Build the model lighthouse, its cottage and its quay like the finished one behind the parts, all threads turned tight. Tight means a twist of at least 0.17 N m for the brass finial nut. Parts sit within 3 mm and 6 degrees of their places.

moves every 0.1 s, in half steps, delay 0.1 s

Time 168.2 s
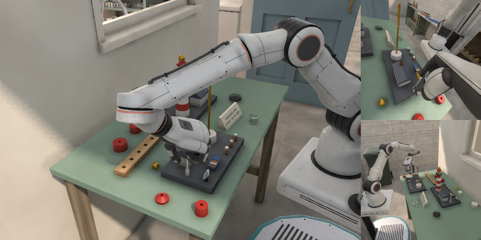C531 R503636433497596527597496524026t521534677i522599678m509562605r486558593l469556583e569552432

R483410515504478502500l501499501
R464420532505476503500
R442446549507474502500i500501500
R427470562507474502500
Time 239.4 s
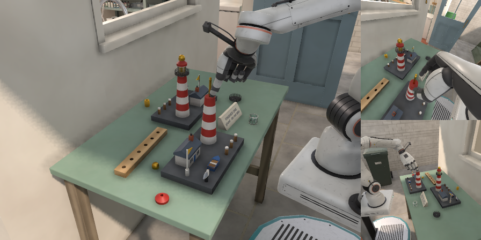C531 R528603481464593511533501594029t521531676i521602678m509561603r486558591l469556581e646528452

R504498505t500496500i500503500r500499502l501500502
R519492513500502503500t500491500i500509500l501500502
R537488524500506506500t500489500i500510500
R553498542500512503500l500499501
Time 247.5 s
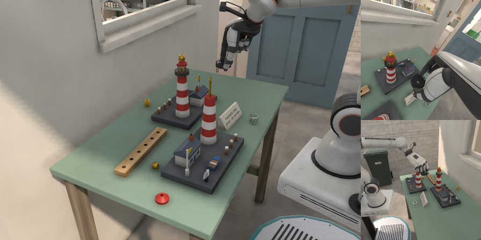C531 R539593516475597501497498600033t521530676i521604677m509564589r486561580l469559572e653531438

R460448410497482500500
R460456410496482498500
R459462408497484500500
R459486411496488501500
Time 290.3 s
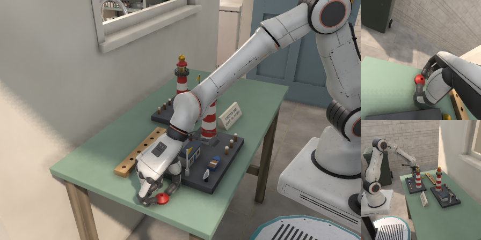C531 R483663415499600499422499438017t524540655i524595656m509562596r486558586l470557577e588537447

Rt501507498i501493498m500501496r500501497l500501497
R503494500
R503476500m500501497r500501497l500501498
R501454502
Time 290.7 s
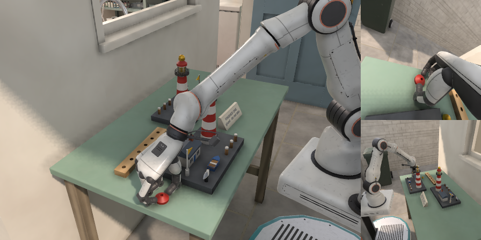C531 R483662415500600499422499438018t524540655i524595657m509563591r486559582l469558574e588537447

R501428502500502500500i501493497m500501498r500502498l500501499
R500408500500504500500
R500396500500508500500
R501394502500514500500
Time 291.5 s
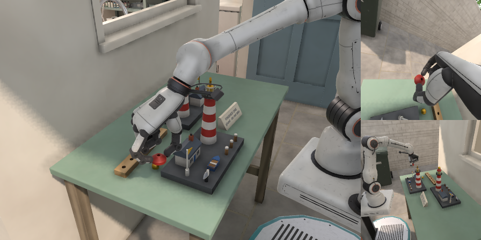C531 R483623415499600499414499449018t524540655i524594656m509564589r486560580l469559573e607529447

R509392513502516499500
R515398524502516499500
R524406540500516500500
R532416554499516498500
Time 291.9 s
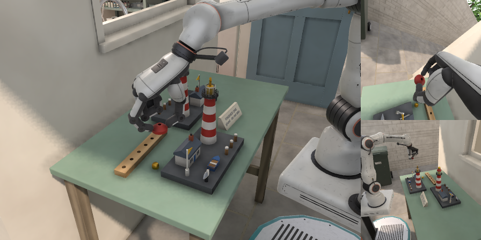C531 R485600419498600500408498461018t524540655i524594656m509564589r486560580l469559573e616527448

R542432569500516497500
R547448578502516499500
R553464587502518499500
R555478590502516499500
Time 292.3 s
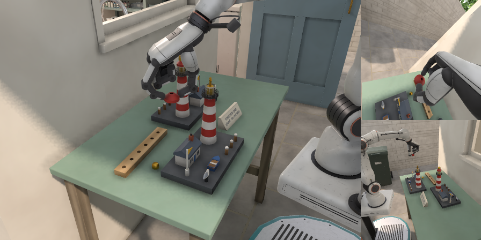C531 R494587434498600499404498473018t524540655i524594656m509564589r486560580l469559573e628526450

R555488590502516499500
R558494593502516496500
R558500593502516496500
R555504593503516497500
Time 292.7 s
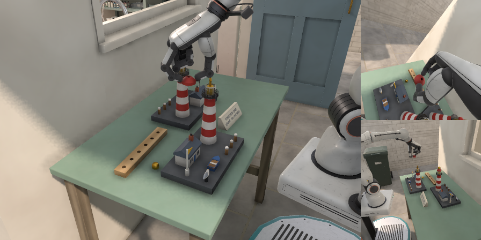C531 R506584454498600499401498485018t524540655i524594656m509564589r486560580l469559573e640527448

R556506594503516497500
R557510591502514499500
R553516587502510499500
R548522575
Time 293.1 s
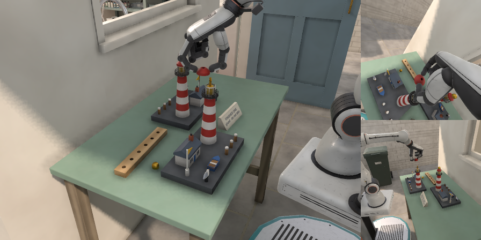C531 R518586473498600499400498497018t524540655i524594656m509564589r486560580l469559573e647528443

R533530553502502496500
R518532529
R506524513
hold
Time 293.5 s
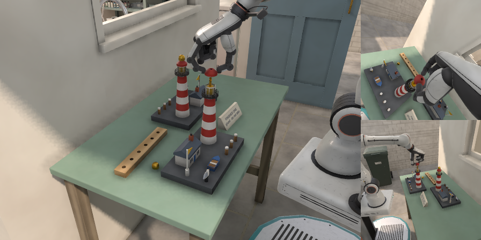C531 R524592483499600499400499498018t524540655i524594656m509564589r486560580l469559573e648529440

hold
hold
hold
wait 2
R501502502498500501500
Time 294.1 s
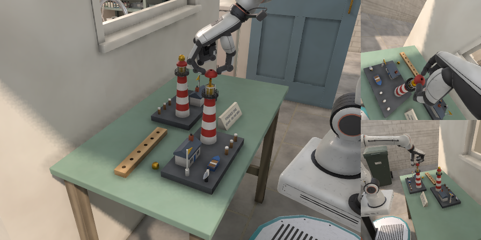C531 R524592483500600500400500498018t524540655i524594656m509564589r486560580l469559573e648529440

R500506500496500501500t500508497i501493498r499501499
R500508500494500500500
R501510502
R501510502
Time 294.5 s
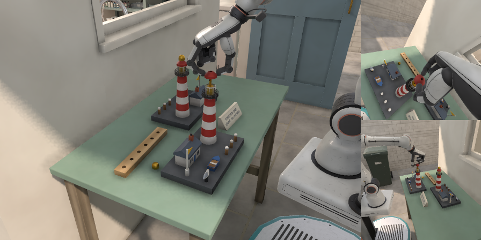C531 R524594483500600497400499498018t524540655i524594657m509564589r485561580l469560573e647529440

R501512502
R501510502
R501510502
R503510500
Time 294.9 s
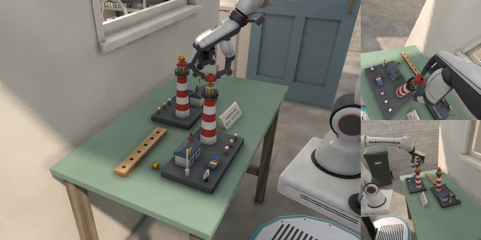C531 R524596483500600497400499498018t524540655i524594657m509564589r485561580l468560573e647529440

R503512500
R501510502
R501510502
R501510502
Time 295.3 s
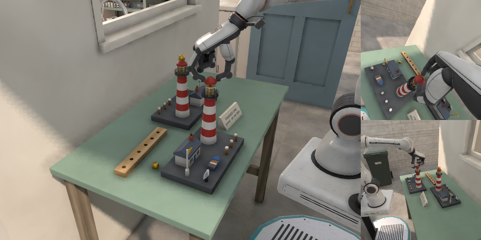C531 R524599483500600497400500498018t524540655i524595657m509564589r485561580l468560573e646529440

R503512500
R503512500
R501510502
R501506502
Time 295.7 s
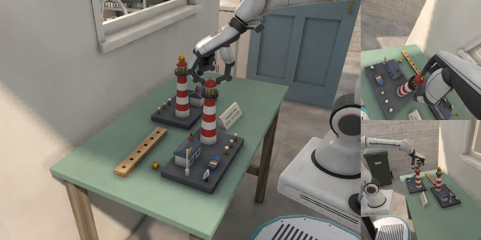C531 R524601483500600497400499498018t524540655i524595657m509564589r485561580l468560573e646529440

hold
R501498502
hold
R501500502
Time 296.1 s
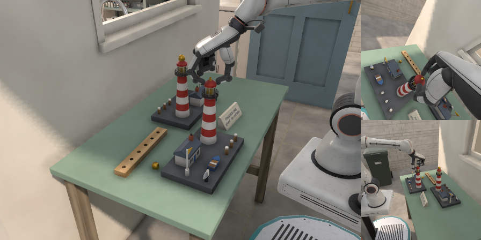C531 R524601483499600497400499498018t524540655i524595657m509564589r485561580l468560573e646529440

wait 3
Rt501504499i501496499
Rt499500500i500499500
Rt500499500i500501500
Rt500498500i500502500
Rt500497500i500503500
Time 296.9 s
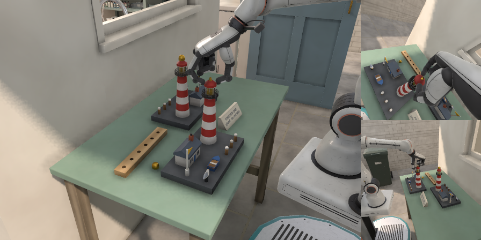C531 R524601483499600497400499498019t523539655i524595657m509564589r485561580l468560573e646529440

Rt499496500i499504500
Rt499494500i499505500m500499506r500497504l501497503
Rt500495500m500499508r501496505l500498504
Rm500499508r500500507l501497508
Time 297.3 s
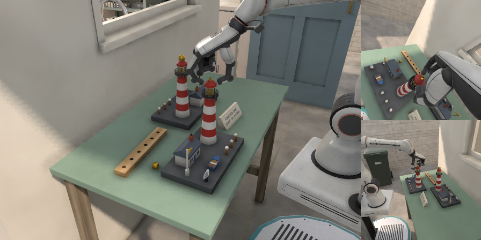C531 R524601483500600497400499498026t523534655i523600657m509563592r486559582l469558574e646529440

Ri500500499m500500509r500499505l501500505
R503486500m500500508l501500503
R501466502m500500506r500500503l501500502
R501452502r500501504l500500502
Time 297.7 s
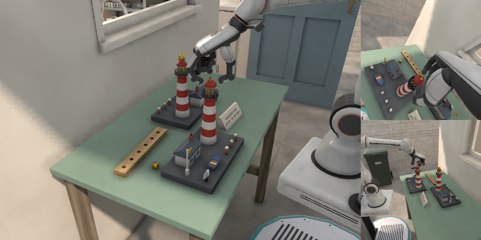C531 R524599483499600497400499498028t523532655i523601656m509562603r486557588l469557580e646529440

R501448502m500500501r500500503l500500502
R501460502r500500503l500500502
R501478502r500499502
Rr500499502
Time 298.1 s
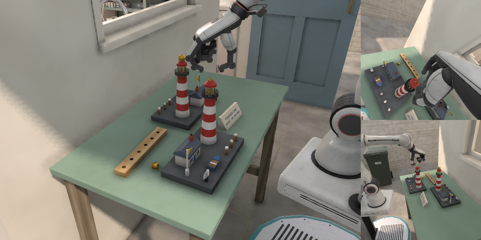C531 R524590483499600497400499498028t523532655i523601656m509562605r486558592l469556583e647529440

Rl501499501
hold
R500500500m500500501l501499501
Ri500501501
Rt500497505i499506508
Rt500485516i497520518
Rt502472521i498536519
